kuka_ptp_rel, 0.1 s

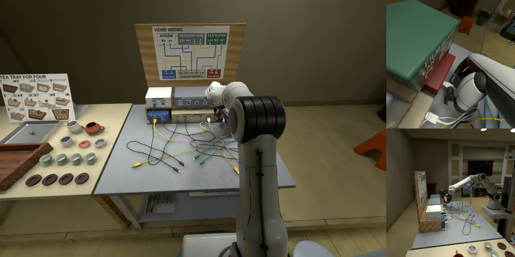R joints -2 33 83 -52 63 97, 770 -63 35, 27 17 -95, 7 -99 -16, 2, tips 24 50 155, 25 83 157, 9 64 89, -14 61 80, -31 59 72. Torso joints 378. Base. Head -2 42. Camera 26 153 651, 74 -3 -67, -3 -100 0

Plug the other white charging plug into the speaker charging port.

PTP_REL {A1 -0.01, A2 0.17, A3 -0.20, A4 0.00, A5 0.04, A6 -0.03}
GRIP(0.0)
